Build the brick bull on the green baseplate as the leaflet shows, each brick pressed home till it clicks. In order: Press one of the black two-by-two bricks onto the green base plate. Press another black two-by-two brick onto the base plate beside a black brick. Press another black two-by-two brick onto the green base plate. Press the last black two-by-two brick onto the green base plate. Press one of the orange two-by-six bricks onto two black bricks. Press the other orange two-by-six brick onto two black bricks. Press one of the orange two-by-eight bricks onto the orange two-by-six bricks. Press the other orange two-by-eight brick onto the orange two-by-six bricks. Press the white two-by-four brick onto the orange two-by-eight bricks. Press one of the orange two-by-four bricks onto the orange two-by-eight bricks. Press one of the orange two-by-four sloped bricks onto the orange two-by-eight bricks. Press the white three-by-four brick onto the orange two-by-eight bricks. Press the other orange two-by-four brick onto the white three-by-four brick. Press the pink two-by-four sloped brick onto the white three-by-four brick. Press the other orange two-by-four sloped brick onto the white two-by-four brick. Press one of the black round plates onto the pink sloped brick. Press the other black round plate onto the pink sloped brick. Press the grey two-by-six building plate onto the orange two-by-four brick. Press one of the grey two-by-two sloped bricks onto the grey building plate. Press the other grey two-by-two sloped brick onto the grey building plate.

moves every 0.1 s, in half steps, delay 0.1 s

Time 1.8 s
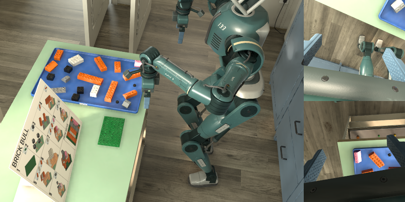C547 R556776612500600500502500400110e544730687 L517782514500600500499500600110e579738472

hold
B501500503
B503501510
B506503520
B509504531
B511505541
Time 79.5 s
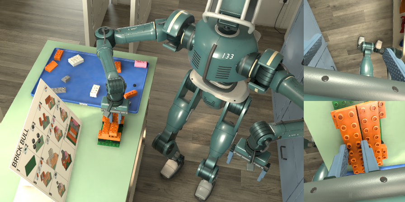C547 R486815504501600500401501510024e469761577 L605782429500600500418500557110e675738456

R497506500
R496504499
R497506500
R500510500
R500512500
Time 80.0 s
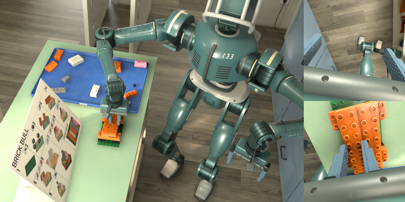C547 R486817504501600500401501510024e469761578 L605782429500600500418500557110e675738456

R500510500
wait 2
R500506500
R500500500500500500510
R500500500500500500505
hold
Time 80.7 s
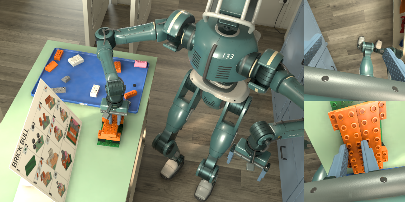C547 R486817504501600500401501510030e469761578 L605782429500600500418500557110e675738456

R500498500
hold
R500494500
R500490500
hold
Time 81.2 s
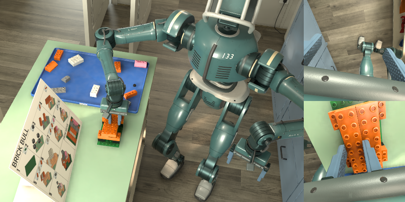C547 R486816504501600500401501510029e469761578 L605782429500600500418500557110e675738456

R500496500500500503500
R500500500500500503483
hold
hold
R500500500
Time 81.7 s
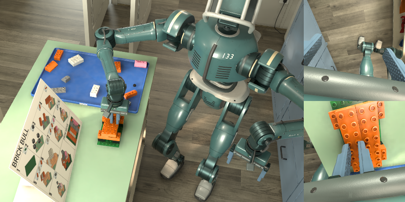C547 R486815504500600500401500510012e469761577 L605782429500600500418500557110e675738456

hold
R500504500
R500510500
R500516500
R500518500
R500524500
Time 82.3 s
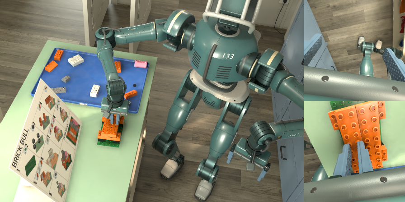C547 R486816504500600499401500510012e469761577 L605782430499600500418500557110e675738456

R500530500
R500530500
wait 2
R500534500
R500538500
R500540500
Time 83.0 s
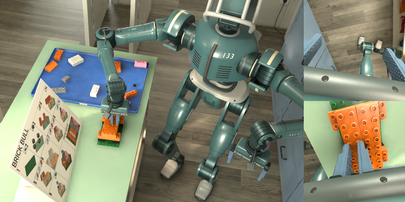C547 R486817504500600499401500510012e469761577 L606782430499600500418500557110e675738456

hold
hold
R500544500
R500548500
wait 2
R500516500
R497488508
R480480543
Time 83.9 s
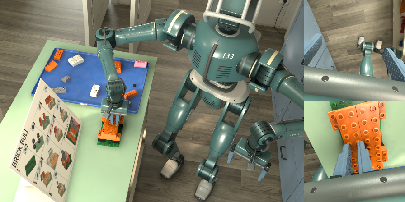C547 R485816504500600501401500510012e469761578 L605783429500600500417500556110e675738456

R461480581499502502531
R453492602500504500500
R450500605500504500500
R452502604500504500500
R452500604501504498500
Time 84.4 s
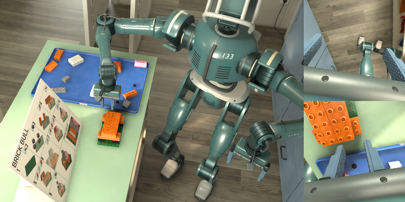C547 R475814526500600500401500513039e469758598 L605782429500600500418500557110e675738456

R453502602501504498500
R450506603
R452512604500504500500
R455520599
R464536578502504501500
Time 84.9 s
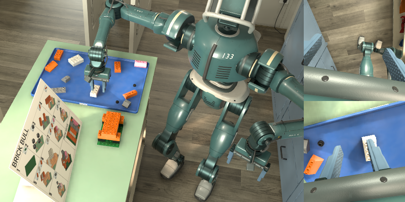C547 R461816556500600499401500516043e479750628 L605782429500600500418500557110e675738456

R476546552
R488542526
R496528509
R500514500
hold
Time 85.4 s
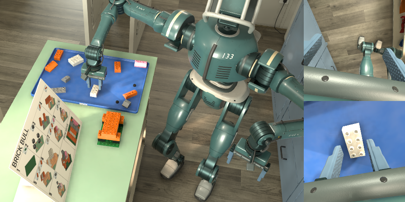C547 R457825563500600500402500518043e481749631 L605782429500600500418500557110e675738456

hold
R500508497
R500516497
R500522500
R499522502
R500520500
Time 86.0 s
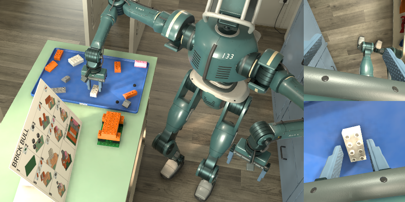C547 R457828562500600500402500518043e480750630 L605782429500600500418500557110e675738456

R500514500
hold
hold
R501500498500500500460
R500500500500500500460
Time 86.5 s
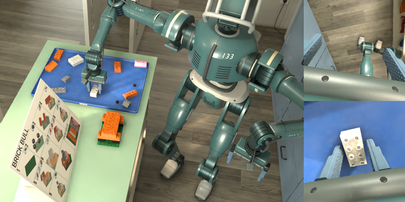C547 R457831562500600500402500518043e480750630 L605782429500600500418500557110e675738456

R500500500500500500460
R500500500500502500467
hold
hold
hold
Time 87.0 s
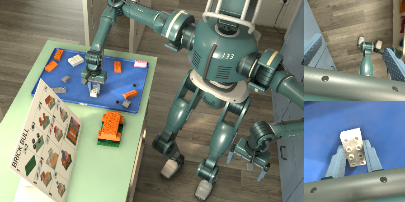C547 R457831562500600500402500519030e480750630 L605782429500600500418500557110e675738456

hold
R500472500
R501442496500502500500
R508426476500516500500
R518430453500534500500
R525448431500550500500
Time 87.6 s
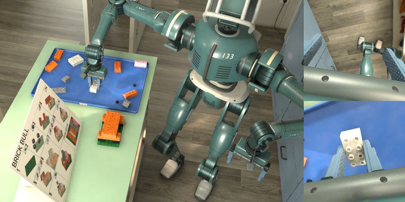C547 R459817557500600500405500530030e479750629 L605782429500600500418500557110e675738456

R530466417500560500500
R534480408500564500500e462518424
R534486405500566500500e466514416
R534490405499566502500
R536496407500566500500
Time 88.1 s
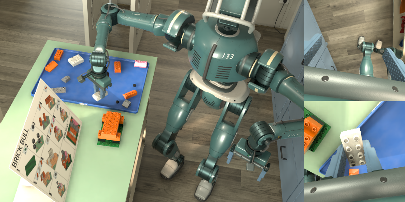C547 R468811534500600501436500577030e471755609 L605782429500600500418500557110e675738456

R536498407499566502500
R536500407499566502500
R536500407499564502500
R534500408498564499500
R531500416498556499500
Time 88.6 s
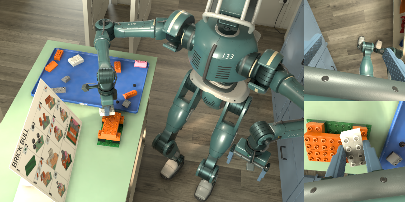C547 R478811510501600501490500599030e468759584 L605782429500600500418500557110e675738456

R528502431499544502500
R517510458499524502500
R505516486
R500514500
R499506502500500500500
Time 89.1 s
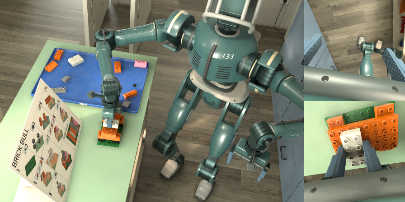C547 R481813500501600500510500599030e470761574 L605782429500600500418500557110e675738456

hold
hold
R498502503
R496504505500500497500
hold
R499502502
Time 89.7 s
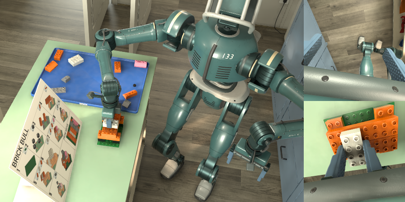C547 R481814501502600500510500599030e470761575 L605782429500600500418500557110e675738456

R500504500
R500506500
R500508500
R500510500
R500514500
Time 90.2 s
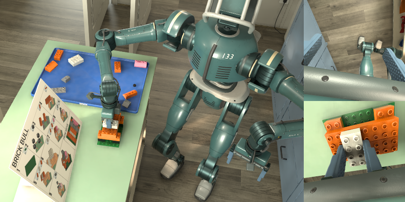C547 R481815501502600500510500599030e470762575 L605782429500600500418500557110e675738456

R500522500e500500500
R500528500
R500534500
R500534500
hold
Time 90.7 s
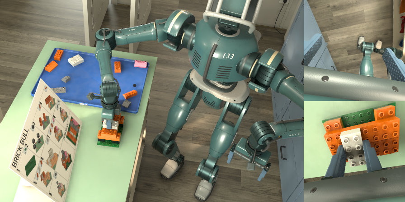C547 R481816501502600500510500599030e470761575 L605782430499600500418500557110e675738456

hold
R500516500500500500500
R500504500500500500510
R500500500500500500508
hold
hold
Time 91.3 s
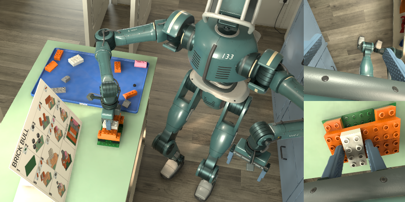C547 R481816501502600500510500599038e470761575 L605782429500600500418500557110e675738456

R500494500
R500476500
R496460505
R478466536
R457482570500500500533
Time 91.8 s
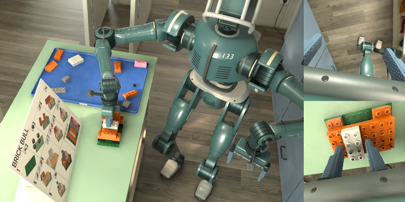C547 R479810503501600499510500599038e469759578 L605782429500600500418500557110e675738456

R444494591500500503500
R440498595
R439500597500502503500
R442500597502502501500
R442500597503500502500
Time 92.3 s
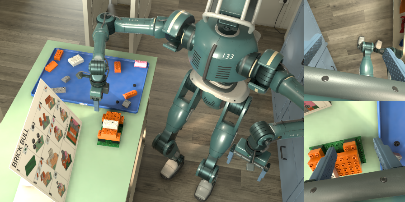C547 R463809528499600499511501599071e469756603 L605782429500600500418500557110e675738456

R441500598
R440500595500500503500
R440500595500502503500
R439500597
R442500597502500504500
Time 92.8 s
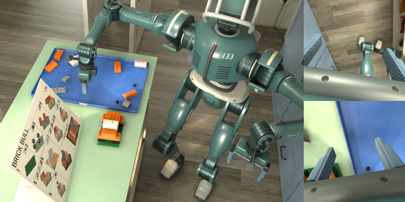C547 R447809553497600500512501599071e476751624 L605782429500600500418500557110e675738456

R441500598
R442500597
R442500597500502503500
R439500597
R440500595502500504500
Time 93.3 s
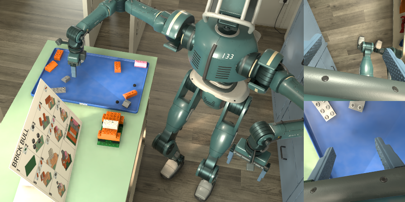C547 R431809579494600500512501599071e484747635 L605782429500600500418500557110e675738456

R442502597e514498521
R442504597e512502514
R440506595500502503500e507500508
R442510597e502500501
R443514595502500504500e495504496
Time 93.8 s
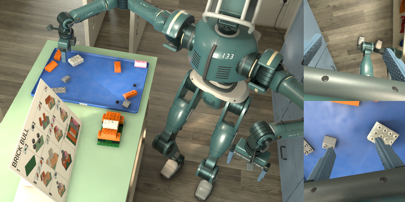C547 R415810604492600501513500599071e486746638 L605782429500600500418500557110e675738456

R443526592502500504500
R445536586
R460548565500500503500
R474554541
R488546519
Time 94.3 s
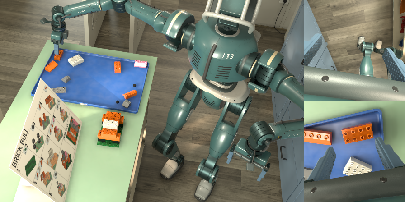C547 R404821624490599501513501599071e482749633 L605782429500600500418500557110e675738456

R496530505502500501500
R500514500
hold
hold
hold
R494506501
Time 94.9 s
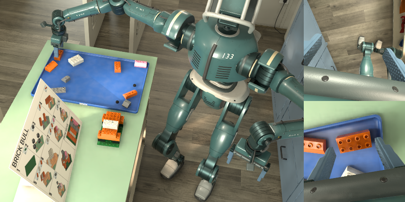C547 R403825624489599501513500599071e481750632 L605782429500600500418500557110e675738456

R492512501
R494514501
R497512500
R500516500
R500520500
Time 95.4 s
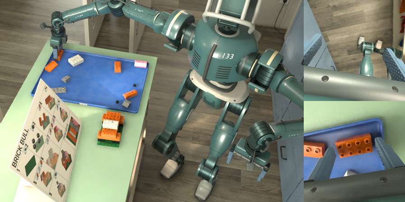C547 R402828624489599501513500599071e479751629 L605782429500600500418500557110e675738456

R500518500
R500512500
hold
hold
R500500500500500500460
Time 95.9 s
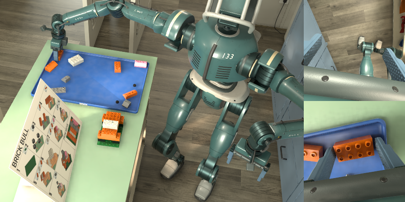C547 R402831624489599502513500599071e479752628 L605782429500600500418500557110e675738456

R500500500500500500460
R500500500500500500460
R500500500500500500490
R500500500500500500490
R500500500500500500490
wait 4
R500470500
R502440494
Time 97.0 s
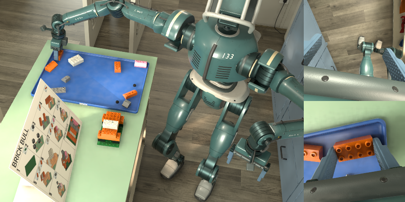C547 R402831624489599501513500599062e479752628 L605782429500600500418500557110e675738456

R513420480500492500500
R526420459500482500500
R540436440500474500500
R551454423498468499500
R558468413498464499500e521494526
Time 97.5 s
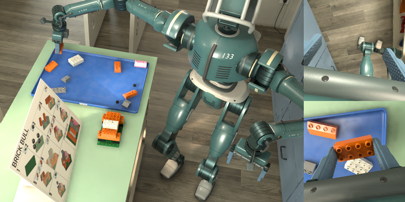C547 R408812615488599500499499600062e486746638 L605782429500600500418500557110e675738456

R560478410498464499500e514502518
R562486409500464497500
R562490409500464497500
R560494410500464500500
R562496409500464500500
